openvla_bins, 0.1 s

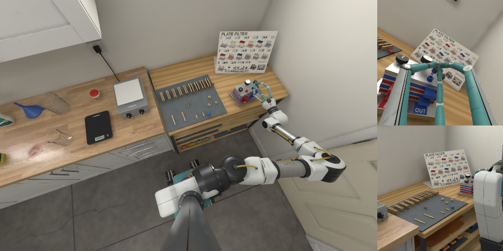R 479 -291 994, -31 -88 35, 95 -30 8, 5, tips 0 -14 200, 5 3 200, -6 3 199. Base. Camera 979, -1 -36 -93

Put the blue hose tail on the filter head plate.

128 129 130 128 128 128 3 128 128 128 128 128 128 128 128 128 128 128 128
